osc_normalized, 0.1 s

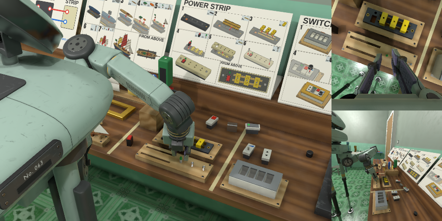R 538 -173 70, 41 13 -91, 30 -95 0, 25. Base. Camera -268 -514 795, 75 36 -55, 43 -90 -1

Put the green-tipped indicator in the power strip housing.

[0.015, 0.000, -0.035, 0.000, 0.000, 0.000, 0.58, 0.000, 0.000, 0.000]
